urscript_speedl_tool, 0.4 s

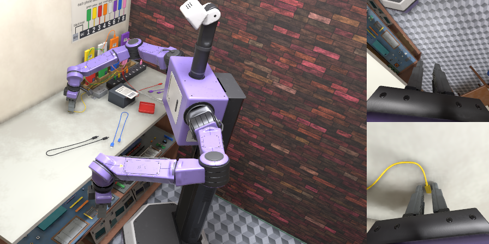R -386 1185 1574, -8 100 0, 1 0 -100, 21. L -97 1016 793, 0 100 0, 24 0 -97, 24. Base. Camera 1215, 11 59 80, 98 -18 0

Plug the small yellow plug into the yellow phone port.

speedl(in_tool([0.001, 0.001, 0.018, 0.00, 0.00, 0.00]), a=5) # right
rq_move(198) # right
speedl(in_tool([0.000, 0.000, 0.000, 0.00, 0.00, 0.00]), a=5) # left
rq_move(190) # left
set_base([0.000, 0.000, 0.000])
